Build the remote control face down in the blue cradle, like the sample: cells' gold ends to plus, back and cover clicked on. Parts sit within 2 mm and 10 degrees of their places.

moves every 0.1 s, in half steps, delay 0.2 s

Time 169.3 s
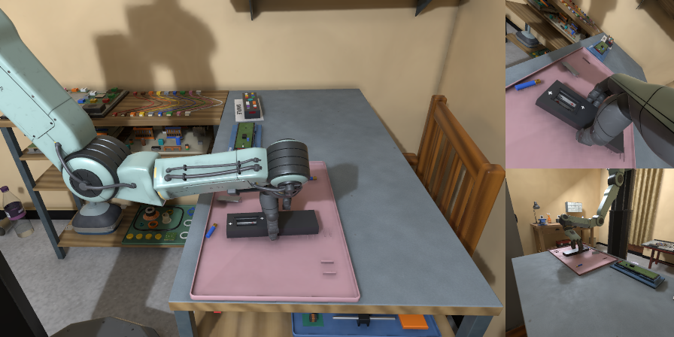C532 R509630408500600502499498600059t519515649i531593650m508594650r487549579e429578387

R496468520500508500500t503533493i498482497m500483496r500500497
R493450547500518500500t503532493r500500497
R490438575500532500500r500501497
R486450600500542500500
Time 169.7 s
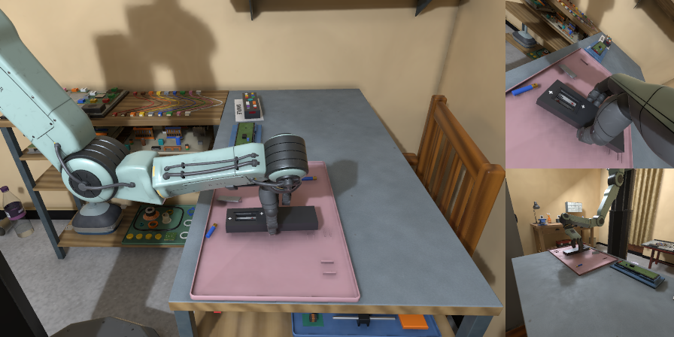C532 R508626410500600502502498600056t520518649i531593650m508593649r487549574e428578387

R482472614500546500500r500501497
R482490618500548500500
R484498620502550499500r500501497
R484502620502550499500
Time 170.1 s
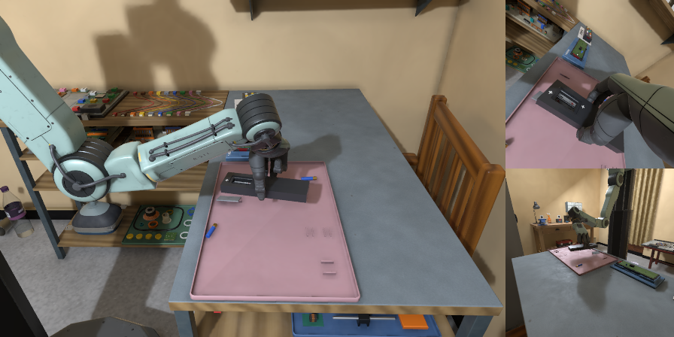C532 R505616431501600501530499595056t520517649i530592650m508592649r487550571e418583395

R482502618502548499500
R483500616502546499500r500501499
R485500611501546497500
R487500608501546497500
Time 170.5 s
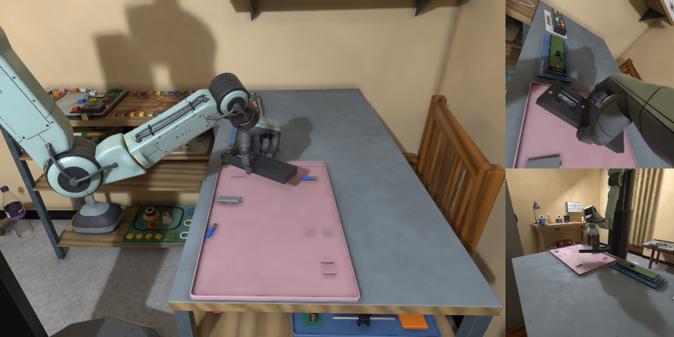C532 R502616457500600500563499577056t520517649i530592650m508592649r487551568e409586403

R485502609502544499500
R485502611500544500500
R483500611499546498500
R484500613501548497500
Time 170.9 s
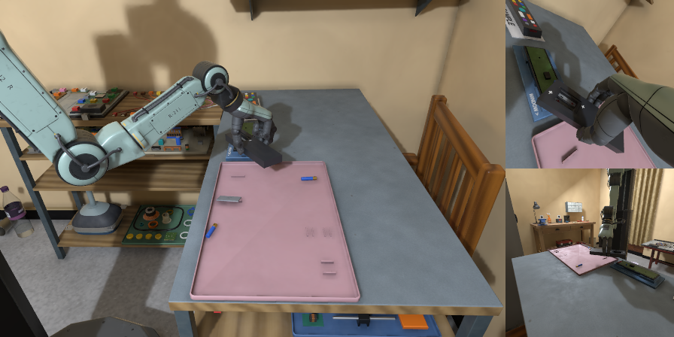C532 R499616478501600501584499554056t520517649i530592650m508592649r487552568e408585413

R484500613502548499500
R485502605500544500500
R488512589500536500500
R491520566502526499500
